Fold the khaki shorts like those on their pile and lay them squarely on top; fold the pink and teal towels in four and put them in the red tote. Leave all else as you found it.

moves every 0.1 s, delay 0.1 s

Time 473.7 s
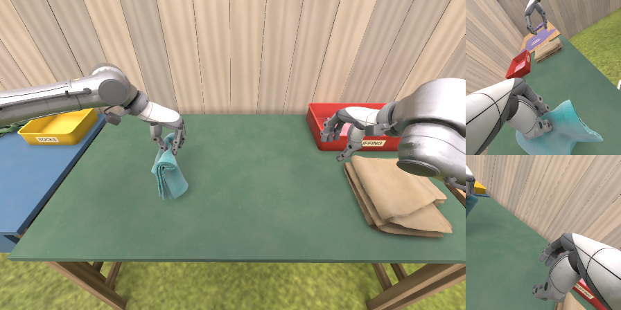C543 R567590355488598512481486597048t513519634i525583636m506583636r488583631e645579276 L457602373498600499404498473007t515468635i527446636m507443638r488447632e373545306 E500543

L492471519500493498500t505461484
L493471522500493499500t505461484
L494472524500494500500t505461484
L495476523500494500500t505461484
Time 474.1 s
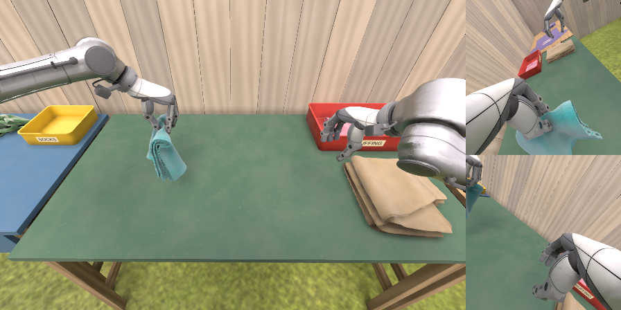C543 R567590355488598512481486597048t513519634i525583636m506583636r488583631e645579276 L454590383500600499406500465007t515468635i527446636m507443638r488447632e376542308 E500543

L496480521501494500500t505461484
L498485517501496500500t505461484e511492509
L499489511501497500500t505461484e509494508
L499493505t505461484
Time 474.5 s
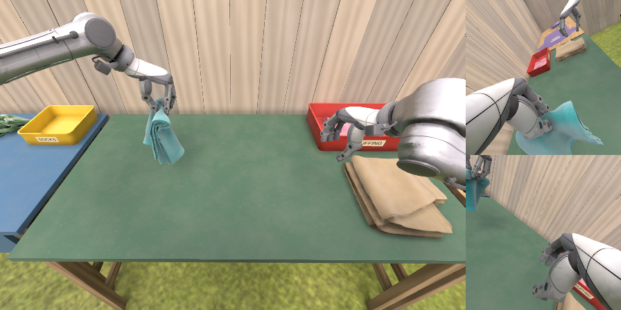C543 R567590355488598512481486597048t513519634i525583636m506583636r488583631e645579276 L453582392501600499409500458007t515468635i527446636m507443638r488448632e380538311 E500543

Lt505461484
Lt505461484
Lt505461484
Lt505461484
